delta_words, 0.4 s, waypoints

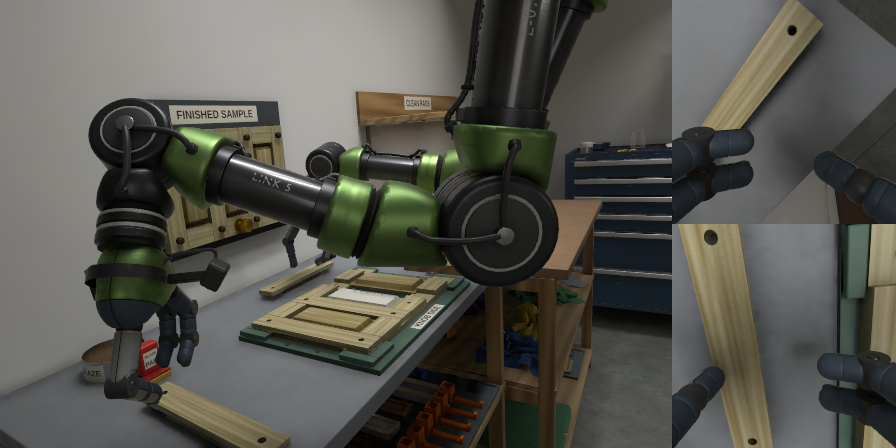R -81 277 987, 0 100 -1, 83 -1 -56, 63, tips 0 -51 146, 12 29 130, -12 29 130. L -193 228 418, 1 98 17, -6 17 -98, 37, tips 0 27 130, 12 -27 131, -12 -26 130. Base. Camera 320, -2 19 98, 100 9 0

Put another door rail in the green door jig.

R left 20 away 14 tipaway 1 close 18t500519484i500500500m500501500 L up 1 near 1 tipaway 0 close 1t500500500i500500500m500500500 B500500500
